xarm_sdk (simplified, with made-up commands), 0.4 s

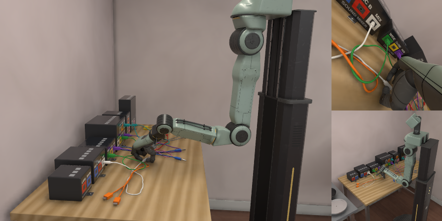R 501 -132 0, -16 -30 -94, 80 -60 5, 9, tips 22 37 128, 24 76 130, 8 53 89, -13 49 80. Base. Camera 646 1164 525, -18 -96 -20, -98 18 1
arm.set_servo_cartesian([501.4, -132.4, 0.3, 176.9, 19.6, 52.1])
arm.set_gripper_position(63)
arm.move_thumb(22.1, 36.7, 128.3)
arm.move_index(23.5, 76.0, 130.3)
arm.move_middle(8.1, 52.7, 89.4)
arm.move_ring(-13.3, 48.6, 79.7)
base.move(0.0, 0.0, 0.0)

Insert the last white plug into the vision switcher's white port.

arm.set_servo_cartesian([500.7, -132.5, -1.9, 177.1, 19.7, 52.2])
arm.set_gripper_position(16)
arm.move_thumb(22.3, 40.1, 129.1)
arm.move_index(24.0, 69.1, 131.0)
arm.move_middle(8.1, 52.8, 89.6)
arm.move_ring(-13.3, 48.6, 79.6)
base.move(0.1, 0.0, 0.0)
